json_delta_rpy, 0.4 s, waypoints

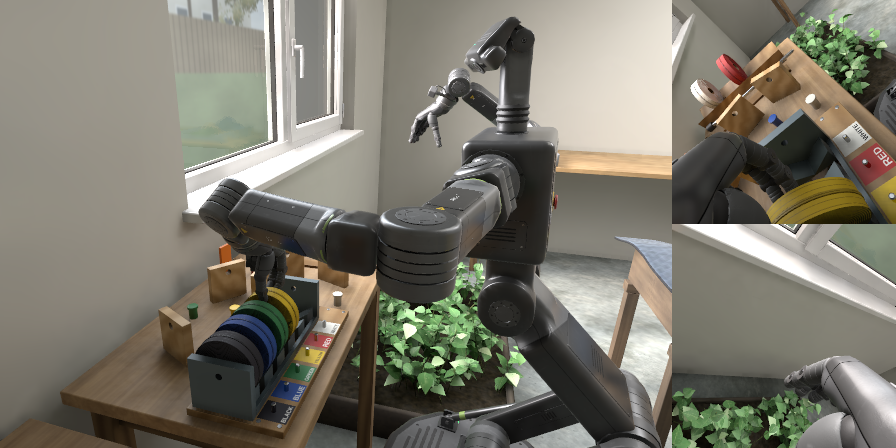R 329 -469 305, 0 0 -100, 91 -42 0, 96, tips 15 -12 123, 21 106 124, 4 106 125, -13 107 122, -28 104 102. L 367 417 140, 4 -1 -100, -16 99 -2, 25, tips 15 -26 124, 24 -66 125, 6 -66 125, -10 -43 56, -22 -41 51. Base. Camera -74 1033 534, 42 -85 -33, -90 -45 1

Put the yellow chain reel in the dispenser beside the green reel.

{"right": {"position": {"x": -0.2, "y": 0.0, "z": 0.1}, "rotation": {"roll": 0.1, "pitch": 0.0, "yaw": 0.0}}, "left": {"position": {"x": 0.8, "y": -0.5, "z": -2.5}, "rotation": {"roll": 0.0, "pitch": -0.1, "yaw": 0.0}, "grip": 0.12, "thumb": {"thumb_x": -0.2, "thumb_y": -1.0, "thumb_z": 0.0}, "index": {"index_x": 0.2, "index_y": 0.5, "index_z": -0.1}, "middle": {"middle_x": -0.2, "middle_y": 0.4, "middle_z": 0.1}, "ring": {"ring_x": -0.1, "ring_y": -0.3, "ring_z": -0.3}, "little": {"little_x": 0.6, "little_y": 0.4, "little_z": 0.4}}, "base": {"forward": 0.1, "left": -0.1, "turn_left": 0.0}}
